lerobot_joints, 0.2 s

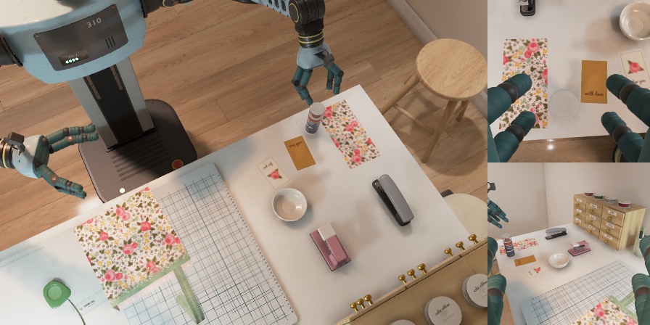R joints 12 56 2 139 94 -42 75, 437 -106 363, 51 85 -11, 86 -52 1, 112, tips 19 -66 131, 19 66 131, -19 66 131, -19 -66 131. L joints -15 57 42 116 68 -88 89, 445 483 208, 57 -4 -82, -7 -100 0, 60, tips 19 38 131, 19 -38 131, -19 -38 131, -19 38 131. Torso joints 638. Camera 925 0 1235, -35 19 -92, 47 89 1
{"right_j1.pos": 11.7, "right_j2.pos": 56.1, "right_j3.pos": 1.7, "right_j4.pos": 138.6, "right_j5.pos": 93.7, "right_j6.pos": -41.7, "right_j7.pos": 75.4, "right_grip.pos": 100, "right_thumb_x.pos": 18.6, "right_thumb_y.pos": -65.8, "right_thumb_z.pos": 131.2, "right_index_x.pos": 18.6, "right_index_y.pos": 65.7, "right_index_z.pos": 131.2, "right_middle_x.pos": -18.6, "right_middle_y.pos": 65.7, "right_middle_z.pos": 131.2, "right_ring_x.pos": -18.6, "right_ring_y.pos": -65.7, "right_ring_z.pos": 131.2, "left_j1.pos": -14.6, "left_j2.pos": 56.9, "left_j3.pos": 42.1, "left_j4.pos": 115.8, "left_j5.pos": 68.3, "left_j6.pos": -88.3, "left_j7.pos": 88.7, "left_grip.pos": 53, "left_thumb_x.pos": 18.6, "left_thumb_y.pos": 38.1, "left_thumb_z.pos": 131.3, "left_index_x.pos": 18.6, "left_index_y.pos": -37.8, "left_index_z.pos": 131.0, "left_middle_x.pos": -18.6, "left_middle_y.pos": -37.8, "left_middle_z.pos": 131.0, "left_ring_x.pos": -18.6, "left_ring_y.pos": 37.8, "left_ring_z.pos": 131.0, "t1.pos": 637.7}

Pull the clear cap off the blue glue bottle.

{"right_j1.pos": 11.9, "right_j2.pos": 56.2, "right_j3.pos": 1.7, "right_j4.pos": 138.6, "right_j5.pos": 93.8, "right_j6.pos": -41.8, "right_j7.pos": 75.5, "right_grip.pos": 100, "right_thumb_x.pos": 18.6, "right_thumb_y.pos": -65.8, "right_thumb_z.pos": 131.2, "right_index_x.pos": 18.6, "right_index_y.pos": 65.7, "right_index_z.pos": 131.2, "right_middle_x.pos": -18.6, "right_middle_y.pos": 65.7, "right_middle_z.pos": 131.2, "right_ring_x.pos": -18.6, "right_ring_y.pos": -65.7, "right_ring_z.pos": 131.2, "left_j1.pos": -14.7, "left_j2.pos": 63.0, "left_j3.pos": 36.2, "left_j4.pos": 111.6, "left_j5.pos": 67.4, "left_j6.pos": -89.5, "left_j7.pos": 96.3, "left_grip.pos": 54, "left_thumb_x.pos": 18.6, "left_thumb_y.pos": 38.3, "left_thumb_z.pos": 131.3, "left_index_x.pos": 18.6, "left_index_y.pos": -38.5, "left_index_z.pos": 131.4, "left_middle_x.pos": -18.6, "left_middle_y.pos": -38.5, "left_middle_z.pos": 131.4, "left_ring_x.pos": -18.6, "left_ring_y.pos": 38.5, "left_ring_z.pos": 131.4, "t1.pos": 636.8}
